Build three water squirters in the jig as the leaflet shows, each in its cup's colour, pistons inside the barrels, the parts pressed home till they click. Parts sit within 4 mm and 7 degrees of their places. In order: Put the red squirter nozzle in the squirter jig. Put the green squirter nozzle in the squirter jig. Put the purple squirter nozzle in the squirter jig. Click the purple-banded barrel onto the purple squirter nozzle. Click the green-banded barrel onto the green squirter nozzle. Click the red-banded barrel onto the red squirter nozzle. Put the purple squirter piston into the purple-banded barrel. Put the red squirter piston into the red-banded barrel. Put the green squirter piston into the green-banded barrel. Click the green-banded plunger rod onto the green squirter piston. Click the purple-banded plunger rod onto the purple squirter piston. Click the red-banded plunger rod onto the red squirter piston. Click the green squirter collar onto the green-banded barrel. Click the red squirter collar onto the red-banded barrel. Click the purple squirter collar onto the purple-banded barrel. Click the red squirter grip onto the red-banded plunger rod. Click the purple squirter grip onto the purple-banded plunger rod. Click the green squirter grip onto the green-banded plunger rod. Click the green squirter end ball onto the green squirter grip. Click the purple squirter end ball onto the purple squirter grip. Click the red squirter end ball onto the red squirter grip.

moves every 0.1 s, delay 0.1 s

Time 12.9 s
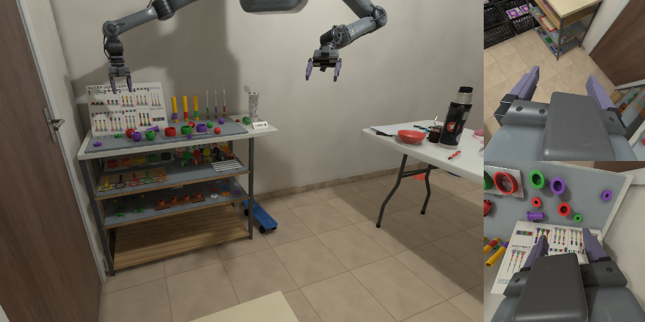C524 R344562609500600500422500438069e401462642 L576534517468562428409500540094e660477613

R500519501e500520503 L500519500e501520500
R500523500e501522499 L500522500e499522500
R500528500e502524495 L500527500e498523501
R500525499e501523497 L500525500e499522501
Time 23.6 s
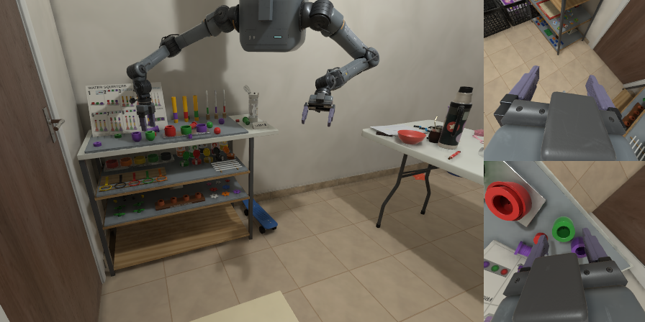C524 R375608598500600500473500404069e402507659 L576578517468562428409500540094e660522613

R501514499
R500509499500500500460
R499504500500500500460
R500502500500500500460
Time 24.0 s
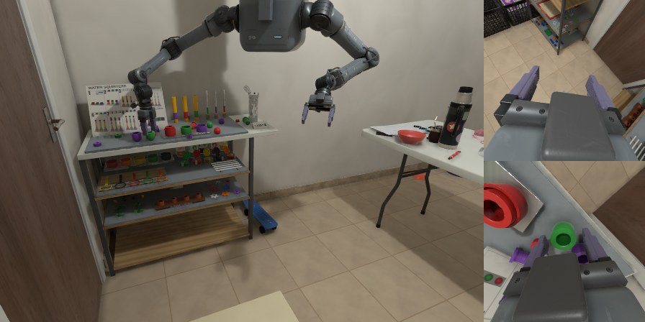C524 R375614598500600500473500404069e403510656 L576578517468562428408500540094e660522613

hold
R500500500500500500460
R500500500500500500460
R500500500500500500490
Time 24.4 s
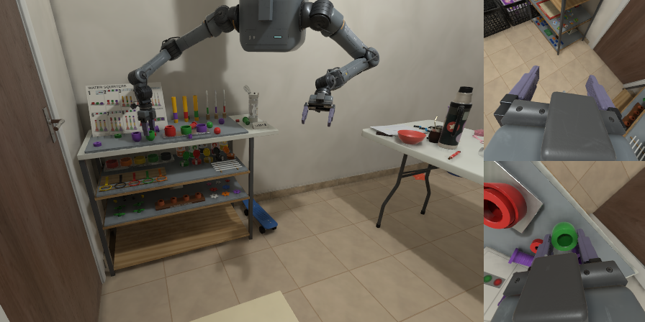C524 R375614598500600500473500404049e403510656 L576578517468562428408500540094e660522613

R500500500500500500490
R500500500500500500490
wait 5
R500494500
R501486500500499500500
R505474499500498500500
R511466498500496500500
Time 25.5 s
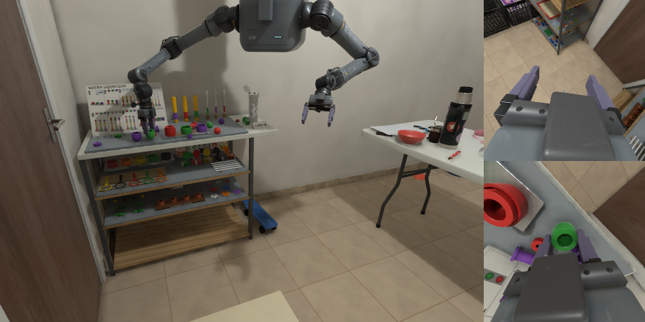C524 R376611597500600500474500404049e402509657 L576578517468562428408500540094e660522613

R523467496500493500500
R536474495500491500500
R544482497500490499500
R547488502500490499500
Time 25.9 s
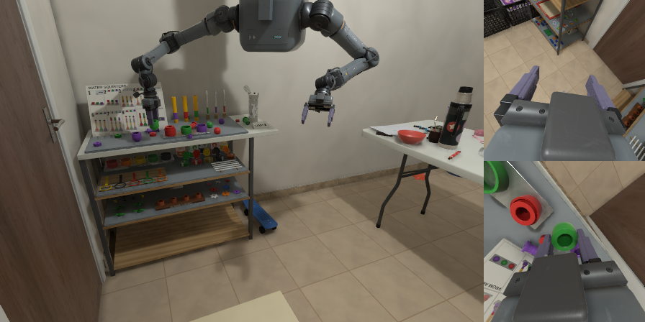C524 R386598596499600499483499401049e400501663 L576578517468562428409500540094e660522613

R547491511501490499500
R544492519501490500500
R539491527500490500500
R534492533500490499500
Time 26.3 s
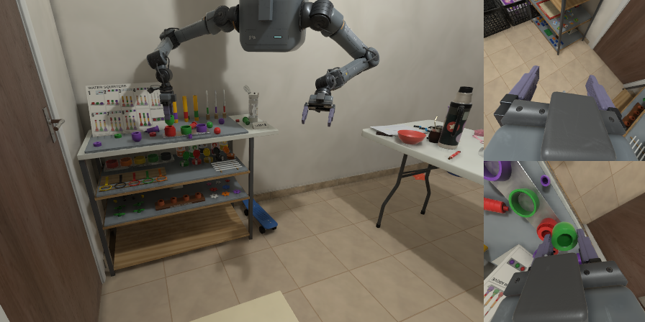C524 R406593601499600500499500400049e400496669 L576578516468562428409500540094e660522613

R528497537500491499500
R522503536500492499500
R514511526500495499500
R507517515500498500500
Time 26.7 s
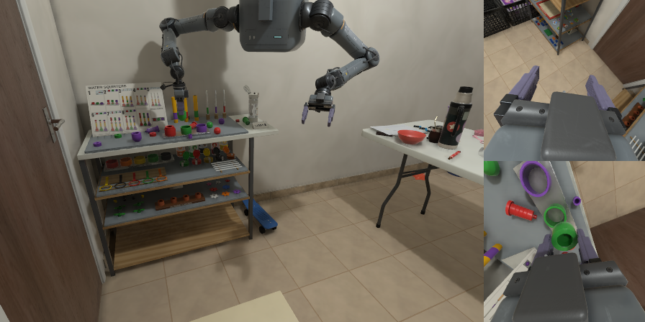C524 R418592617500600500513500401049e399481676 L576578517468562428409500540094e660522613

R503517506
R500512501
R499506500
hold
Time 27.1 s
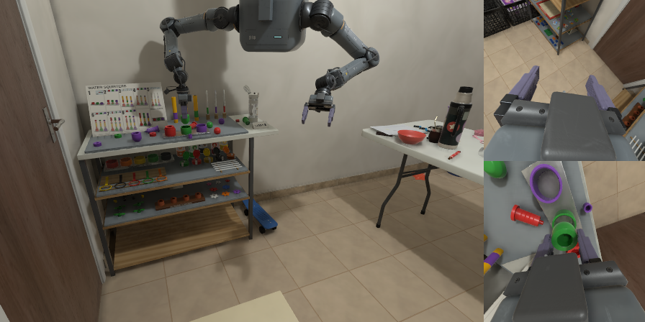C524 R420598621500600500515500401049e400483677 L576578517468562428409500540094e660522613

hold
R500500500
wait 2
R501506499
R501513498
R501520498
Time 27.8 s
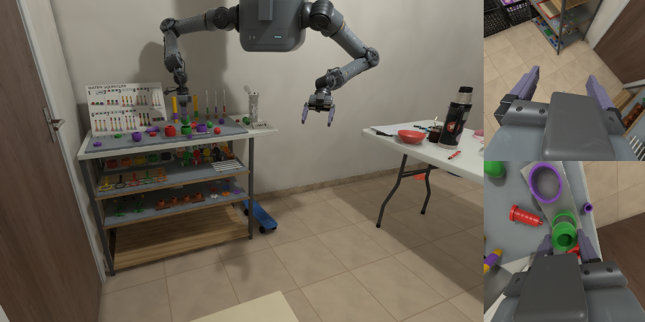C524 R420600621500600500515500401049e400484677 L576578517468562428408500540094e660522613

R500525499
R500522500
R500514499499500500517
R500507499
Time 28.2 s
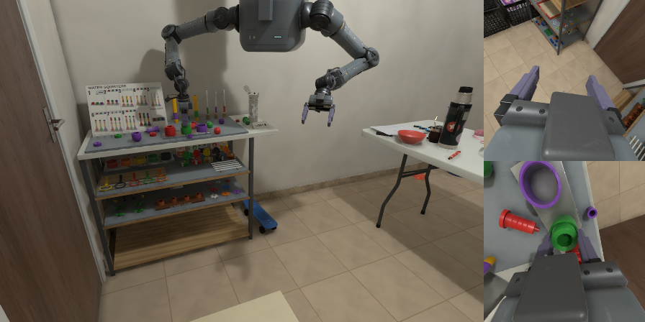C524 R420609621500600500515500401049e401492676 L576578517468562428408500540094e660522613

R500505499
hold
hold
hold
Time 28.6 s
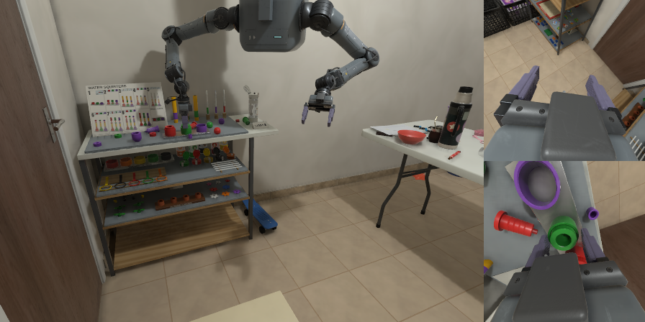C524 R420611621500600500514499401066e401494676 L576578516468562428408500540094e660522613

hold
hold
R500493500
R499485499
